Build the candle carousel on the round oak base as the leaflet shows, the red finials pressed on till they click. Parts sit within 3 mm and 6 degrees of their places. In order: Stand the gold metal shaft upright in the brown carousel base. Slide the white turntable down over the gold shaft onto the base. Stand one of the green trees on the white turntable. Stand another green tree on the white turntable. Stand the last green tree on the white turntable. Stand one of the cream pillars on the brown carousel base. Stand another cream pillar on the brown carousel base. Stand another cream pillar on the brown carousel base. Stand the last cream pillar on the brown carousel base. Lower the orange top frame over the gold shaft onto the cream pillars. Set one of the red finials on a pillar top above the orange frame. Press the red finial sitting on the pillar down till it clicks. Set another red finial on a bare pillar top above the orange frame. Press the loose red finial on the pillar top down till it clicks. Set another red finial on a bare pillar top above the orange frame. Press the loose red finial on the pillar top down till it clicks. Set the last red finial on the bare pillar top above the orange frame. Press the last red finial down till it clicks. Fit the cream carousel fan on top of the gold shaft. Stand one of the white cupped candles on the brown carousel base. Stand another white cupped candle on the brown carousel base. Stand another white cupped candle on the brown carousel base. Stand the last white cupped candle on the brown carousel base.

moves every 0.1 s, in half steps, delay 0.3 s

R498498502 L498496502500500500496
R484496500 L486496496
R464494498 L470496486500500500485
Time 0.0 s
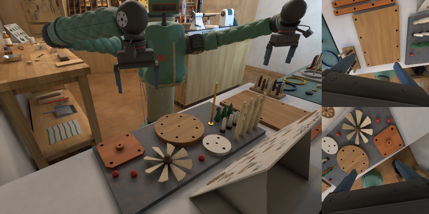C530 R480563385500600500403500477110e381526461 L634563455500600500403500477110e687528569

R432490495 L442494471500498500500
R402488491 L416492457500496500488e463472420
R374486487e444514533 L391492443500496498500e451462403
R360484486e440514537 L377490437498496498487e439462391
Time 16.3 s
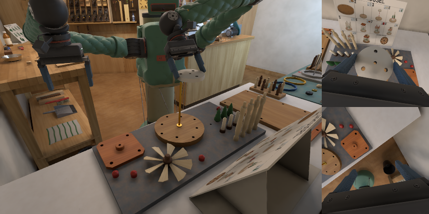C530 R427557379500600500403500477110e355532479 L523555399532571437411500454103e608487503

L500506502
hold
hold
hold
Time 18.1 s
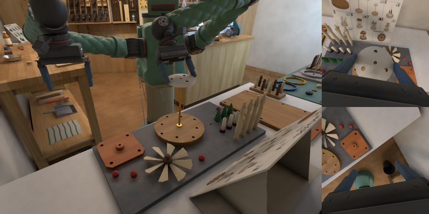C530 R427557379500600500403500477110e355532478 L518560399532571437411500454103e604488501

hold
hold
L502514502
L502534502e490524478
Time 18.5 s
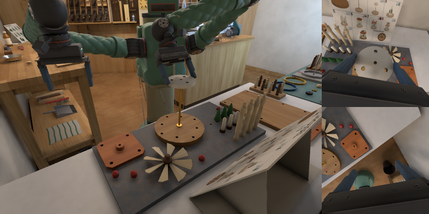C530 R427557379500600500403500477110e355532478 L518560399532571437411500455103e604488500

L500560502e488532470
L500576504e488540466
L502588504e488548462
L502586502e488550464
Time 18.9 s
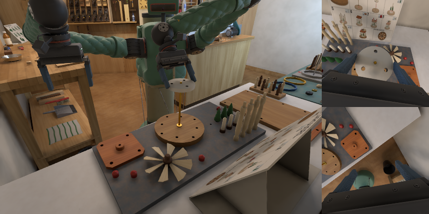C530 R427557379500600500403500477110e355532478 L518567399532571437411500455103e603491498

L502586502e486552462
L502586504e486554462
L500584504e484556462
L500580504e484554466
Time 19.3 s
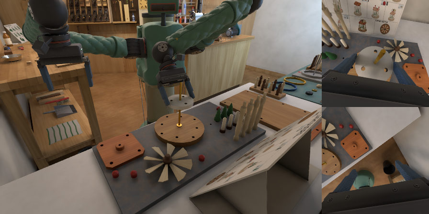C530 R427557379500600500403500477110e355532478 L518586399532571437411500454103e602498493

L502562502e486546472
L502546502e490538476
L502524502e490528482
L502514504
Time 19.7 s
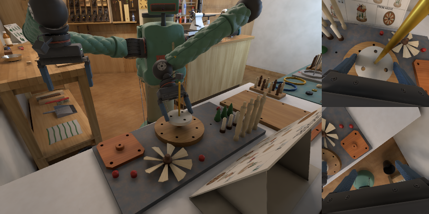C530 R427557379500600500403500477110e355532479 L518603399532571437411500454103e600507488

L500506504
hold
hold
hold
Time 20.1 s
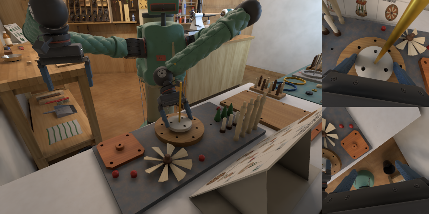C530 R427557379500600500403500477110e355532479 L518608399532571437411500455103e600509486

L502498502500500500510
hold
hold
hold
hold
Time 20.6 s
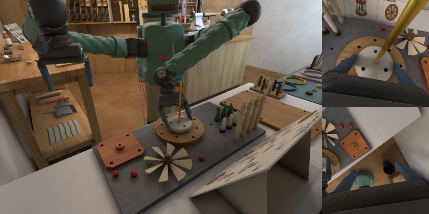C530 R427557379500600500403500477110e355532478 L518608399532571437411500455106e600509486

hold
L496478510
L492462520500498500496
L494450538500492502500
L503452552502482502485e492476510
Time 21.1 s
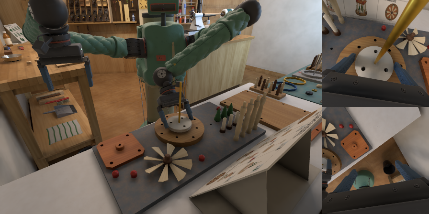C530 R427557379500600500403500477110e355532478 L518608399532571437411500454110e600509486

L521462564504468502500e490478508
L537480572506454504487e494488504
L555494573506444506500e504502500
L569498569506438506487e514510500
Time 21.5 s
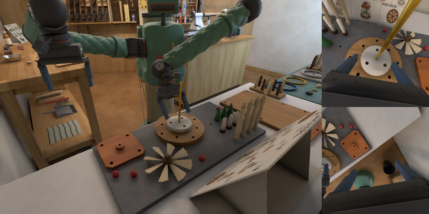C530 R427557379500600500403500477110e355532479 L518598407537572441415500447095e600502490

L581502551508436508500e524518498
L588504533506434508487e532526498
L590504507504434508500e532534494
L582504487504436508490e524538490
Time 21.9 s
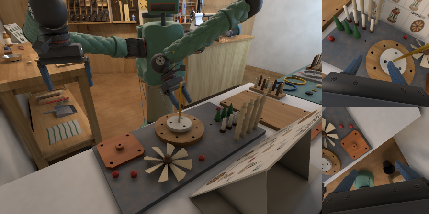C530 R427557379500600500403500477110e355532478 L529597421553575462442499418069e604501492

L574502471502440508500e518540486
L562504469502450508500e512540484
L546510478500466506500
L534514488500482502500
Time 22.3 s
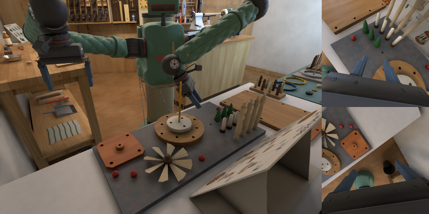C530 R427557379500600500403500477110e355532478 L546599421559580491486500401046e612506492

L520516498500492500500
L512512502498498500497
L506504502498500500497
L504500502500500500497
